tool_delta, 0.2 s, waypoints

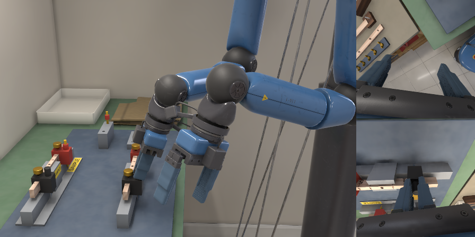R -92 485 881, -34 94 -3, 14 1 -99, 14. L 9 407 652, -35 92 -15, 70 36 62, 94. Base. Camera 597, 0 36 93, 100 0 0

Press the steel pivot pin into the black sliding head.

R503499507500503500486 L501498502500500500500 B500500500
